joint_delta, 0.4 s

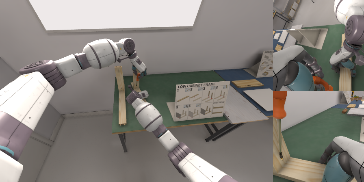R joints 34 5 -39 86 -26 -84 116, 752 -13 820, 50 21 -84, 38 -93 -1, 34, tips 22 21 153, 22 94 154, 9 55 79. L joints 87 28 -79 79 -86 69 106, 777 13 1056, 37 8 -93, 38 90 23, 14, tips 22 -41 152, 34 -75 154, 9 -76 154. Torso joints 556. Base. Head 2 46. Camera 126 3 1537, 70 3 -72, 4 -100 0

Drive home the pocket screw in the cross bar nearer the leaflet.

R500499499498499500501485t502529494i504471493m500499501 L451540531610266370947486t504473490i497514495m499513494 B500500500
